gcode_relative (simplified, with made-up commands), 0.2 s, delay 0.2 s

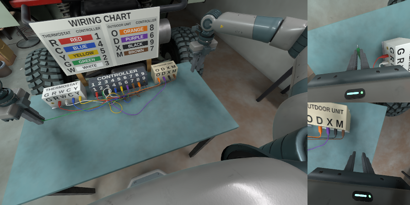R 612 -444 131, 0 0 -100, 0 -100 0, 25. L 574 408 73, 0 -1 -100, 99 -11 0, 11. Base. Camera 124 -24 635, 55 -18 -82, -32 -95 0

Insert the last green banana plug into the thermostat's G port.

T2 G91 G1 X2.2 Y3.2 Z0.1 A0.0 B0.0 C0.0 S0.0
